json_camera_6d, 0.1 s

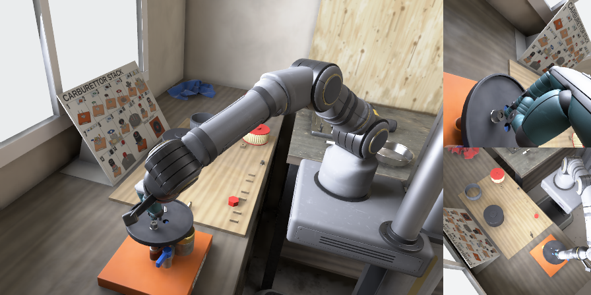R -133 135 633, 4 80 59, -59 -46 66, 0, tips 18 37 68, 14 41 105, 5 37 62. Base. Camera 1430, 9 -87 -49
{"arm": {"position": [-0.133, 0.135, 0.633], "rotation": [-0.807, 0.377, -0.455, -0.590, -0.459, 0.665], "gripper": 0.000, "thumb": [0.018, 0.037, 0.068], "index": [0.014, 0.041, 0.105], "middle": [0.005, 0.037, 0.062]}, "base": [0.000, 0.000, 0.000]}

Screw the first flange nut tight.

{"arm": {"position": [-0.134, 0.136, 0.631], "rotation": [-0.718, 0.443, -0.537, -0.696, -0.463, 0.549], "gripper": 0.000, "thumb": [0.018, 0.037, 0.068], "index": [0.014, 0.040, 0.105], "middle": [0.005, 0.037, 0.062]}, "base": [0.000, 0.000, 0.000]}
